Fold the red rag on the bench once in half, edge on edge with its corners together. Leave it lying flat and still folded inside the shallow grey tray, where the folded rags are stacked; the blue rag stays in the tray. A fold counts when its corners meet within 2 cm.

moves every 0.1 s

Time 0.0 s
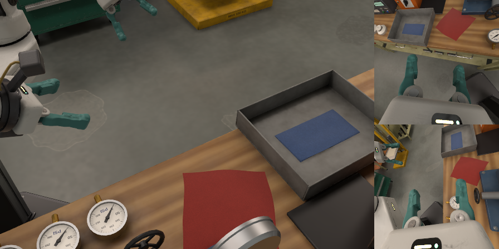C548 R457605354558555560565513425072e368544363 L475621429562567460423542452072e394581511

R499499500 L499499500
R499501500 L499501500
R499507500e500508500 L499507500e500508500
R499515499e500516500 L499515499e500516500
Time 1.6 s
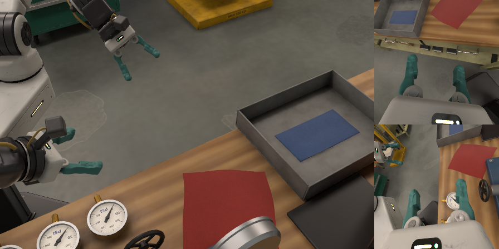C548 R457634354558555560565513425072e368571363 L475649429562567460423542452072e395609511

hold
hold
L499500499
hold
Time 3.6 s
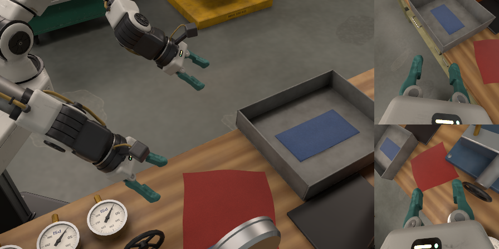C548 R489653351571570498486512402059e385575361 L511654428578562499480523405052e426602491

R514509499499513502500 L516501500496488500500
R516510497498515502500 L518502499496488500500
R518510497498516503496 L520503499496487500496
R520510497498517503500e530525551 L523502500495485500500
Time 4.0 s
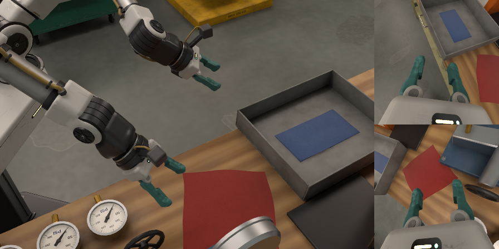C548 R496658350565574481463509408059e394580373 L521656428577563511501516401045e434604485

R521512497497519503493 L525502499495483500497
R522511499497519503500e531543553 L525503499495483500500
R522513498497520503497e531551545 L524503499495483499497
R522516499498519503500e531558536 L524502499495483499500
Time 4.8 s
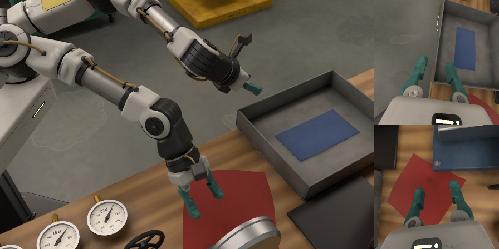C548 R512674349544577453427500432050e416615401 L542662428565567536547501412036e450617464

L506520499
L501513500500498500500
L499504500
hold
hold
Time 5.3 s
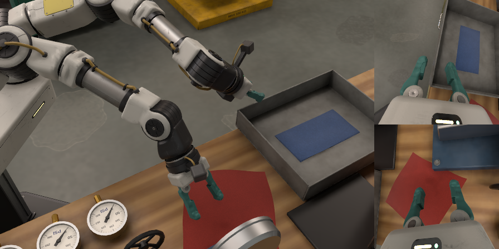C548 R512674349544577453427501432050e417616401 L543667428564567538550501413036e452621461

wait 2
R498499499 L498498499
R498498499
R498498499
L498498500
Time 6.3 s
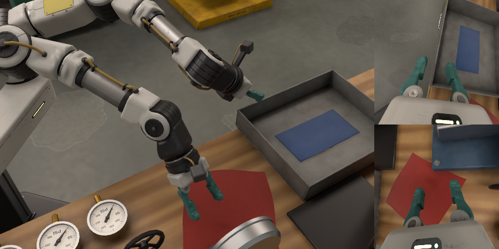C548 R511675349544577453427501432050e417616401 L543667428564567538550501413036e452621461

R499521499 L500524500
R499527499 L499525500
R498526500 L498521499
R498520500 L498516499499500499476
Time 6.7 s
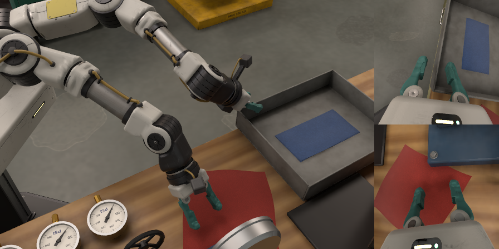C548 R512685349544577453427500432050e418621401 L544678428564567538550501414036e453625461

R498514500500500500500 L498509499500500499500
R498510500 L499504500501500499464
R498505499
L499499500499500500500
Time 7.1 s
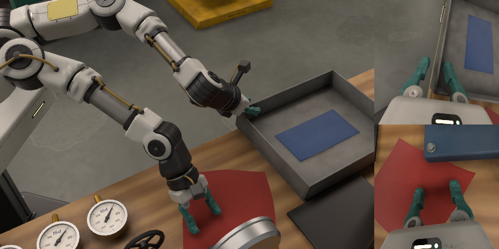C548 R511689349544576453427500432050e419624401 L544680428565566538550500414015e454627460

R499502499 L499499499499500501500
hold
hold
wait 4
R499502499500500500490
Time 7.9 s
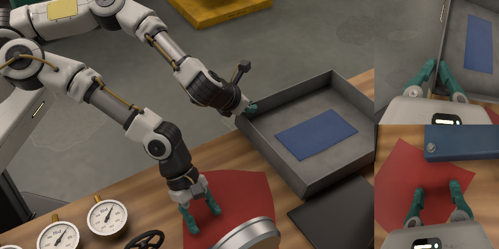C548 R511689349544576453427500432050e419624401 L544680428564567537550500413003e454627460

R499501499
R499501499500500499490
R499502499500500500490
R498502500501500500490
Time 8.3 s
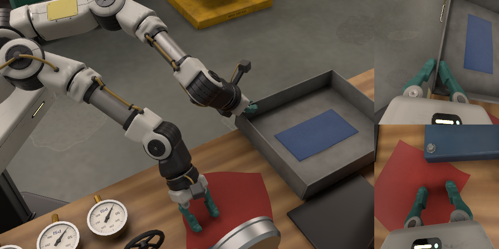C548 R511689349544576452427500432034e419624401 L544680428564567537550500413003e454627460

R498502499501500500490
R499502499500500500490
R499502500500500500490
R499502500501500500490
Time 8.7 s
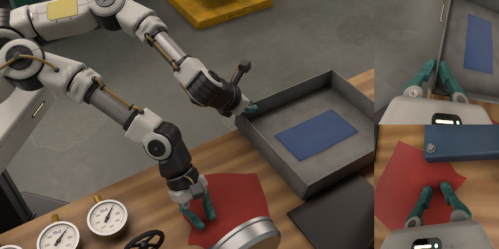C548 R511689349544576452427500432015e419624402 L544680428564567537550500413003e454627460

R499502500501500500493
R499501500501500500494
R498501500
L499499499
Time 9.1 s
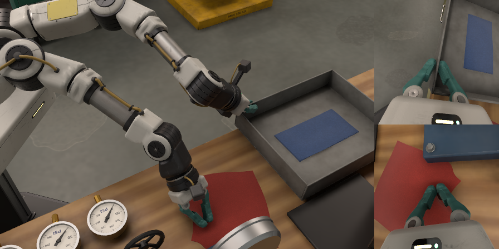C548 R511690349544576453427500432001e419624401 L544680428564567537550500414003e454627461

R499502501
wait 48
R499501501
R499501500500500500500
R499501500500500500509
hold
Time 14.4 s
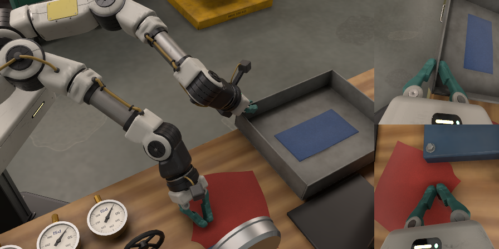C548 R511690349544576452427500432001e419625401 L544680428564567537550500413003e454627460

R498501501501500500519
hold
R498503500500500500514
R499502499
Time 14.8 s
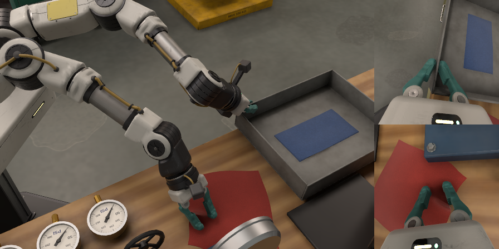C548 R511689349545576453427500432029e419624402 L544680428564567537550500413003e454627460

R499502498501500501511
hold
R498502499500500500511
hold
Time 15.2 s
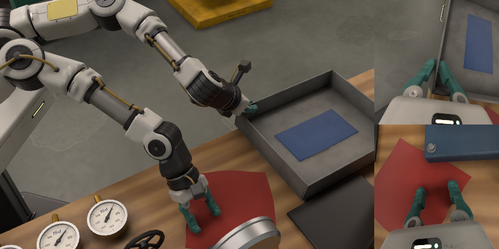C548 R512689349544576453427500432049e419624401 L544680428564567537550500413003e454627460

R498502499501500500500
hold
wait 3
R498503499
R498504499500500500500
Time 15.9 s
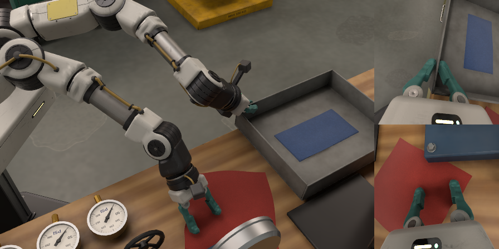C548 R511689349545576453427500431050e419624401 L544680428564567537550500413003e454627460

hold
hold
R498505501
R498505503501501501503
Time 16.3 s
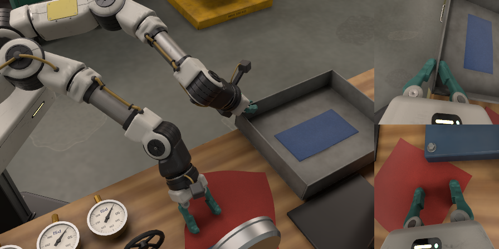C548 R511689350545576452427500431050e419624402 L544680428564567537550500413003e454627460

R497505506
R497505507502500501504
R497505509
R496504509501500500500
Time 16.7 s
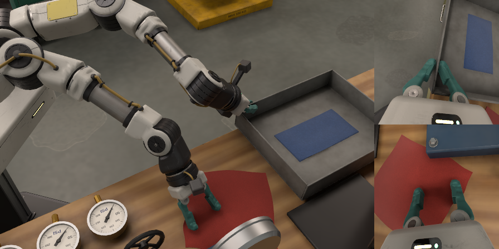C548 R511689352544576453427500432054e418625403 L544680428564567537550500414003e454627460

R496504509
R496504510
R497504510
R497504509502500501503
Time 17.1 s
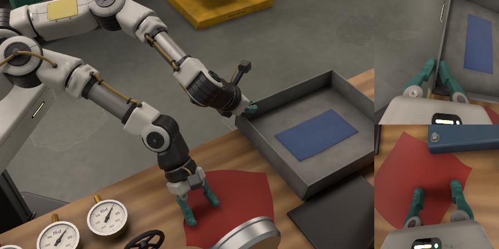C548 R510689354545576452427500432054e417625405 L544680428564567537550500414003e454627460

hold
hold
hold
hold
hold
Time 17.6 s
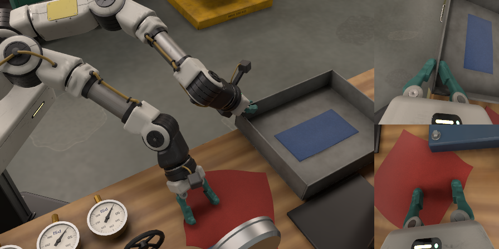C548 R510689355545576453427500431057e417625405 L544680428564567537550500414003e454627460

R498499503
R498495503501497501497
R498494502501491501500
R498495501501486501500
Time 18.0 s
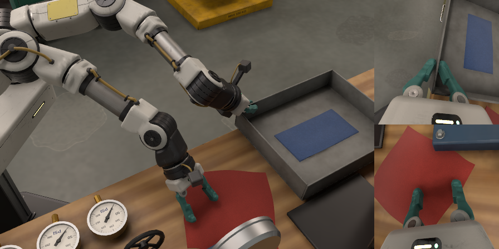C548 R510688356547577457434499425056e416622404 L544680428564567537550500413003e454627460

R497498501502484501500
R497499502502483502500
R498499502501483502500
R498499502501483502500
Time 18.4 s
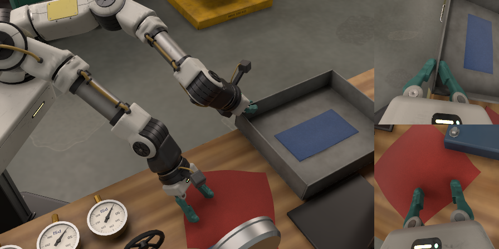C548 R509688357554579471453499412054e416611397 L544680428564567537550500413003e454627460

R497500501501483502500
R497499501501483502497
R498499502502483501500
R497499502502483501500
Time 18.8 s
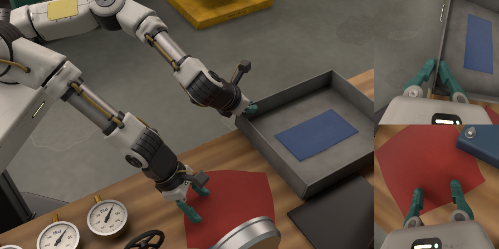C548 R509688358558580486476500403054e417602384 L544680428564567537550500413003e454627461

R497499502502483502500
R497500502501483502500
R497502501501486502500
R498504501501489501500
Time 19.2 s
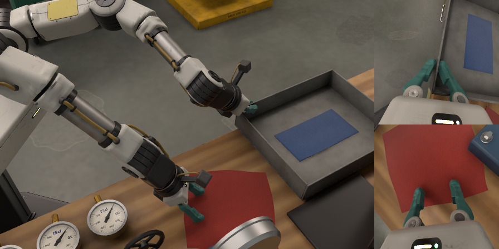C548 R508689359557582499498500400051e417598371 L544680428564567537550500413003e454627461

hold
R499501500501498500500
hold
hold
hold
